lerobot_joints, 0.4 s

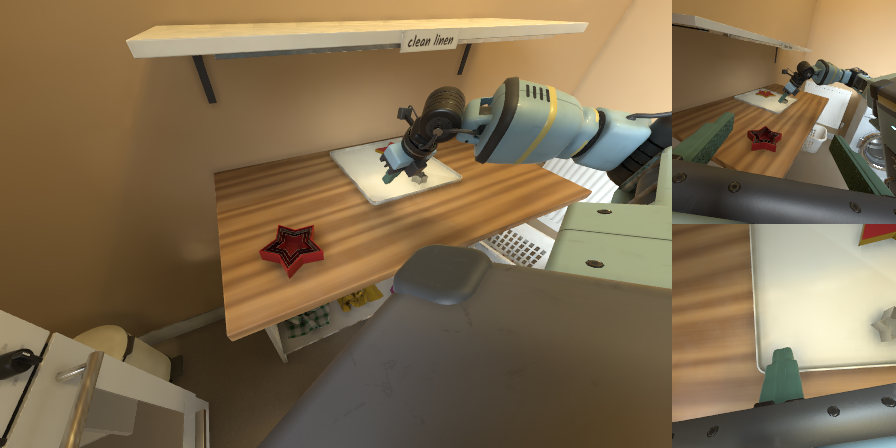R joints 96 99 -62 121 -102 69 42, 447 -515 67, 46 -11 -88, -26 -96 -2, 0. L joints 119 65 -80 126 -18 29 -71, 425 81 245, 4 -100 -7, -100 -4 -7, 110. Torso joints 348. Camera 191 -59 393, 50 -51 -70, -72 -70 0
{"right_j1.pos": 96.0, "right_j2.pos": 99.0, "right_j3.pos": -61.7, "right_j4.pos": 120.8, "right_j5.pos": -102.2, "right_j6.pos": 68.5, "right_j7.pos": 41.6, "right_grip.pos": 0, "left_j1.pos": 119.3, "left_j2.pos": 64.8, "left_j3.pos": -80.2, "left_j4.pos": 125.6, "left_j5.pos": -17.7, "left_j6.pos": 28.8, "left_j7.pos": -71.4, "left_grip.pos": 100, "t1.pos": 348.5}

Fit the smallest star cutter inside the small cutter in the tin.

{"right_j1.pos": 93.9, "right_j2.pos": 107.5, "right_j3.pos": -64.6, "right_j4.pos": 110.3, "right_j5.pos": -93.5, "right_j6.pos": 60.7, "right_j7.pos": 25.4, "right_grip.pos": 0, "left_j1.pos": 119.3, "left_j2.pos": 64.8, "left_j3.pos": -80.2, "left_j4.pos": 125.6, "left_j5.pos": -17.7, "left_j6.pos": 28.8, "left_j7.pos": -71.4, "left_grip.pos": 100, "t1.pos": 348.5}
